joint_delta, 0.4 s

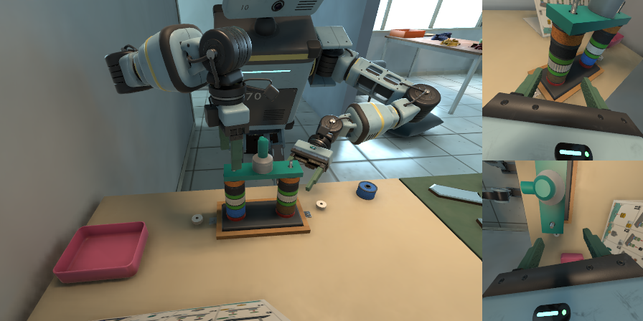R joints 128 25 -82 83 95 -103 -48, 563 -127 240, 0 -1 -100, 96 29 -1, 76. L joints 97 48 -96 130 0 -42 75, 489 51 96, 66 -63 -40, -68 -73 1, 76. Torso joints 362. Base. Camera 996 -117 511, -83 3 -56, 5 100 -2

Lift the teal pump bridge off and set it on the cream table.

R504371491458505521718500 L503502501501504500499500 T498 B500500500
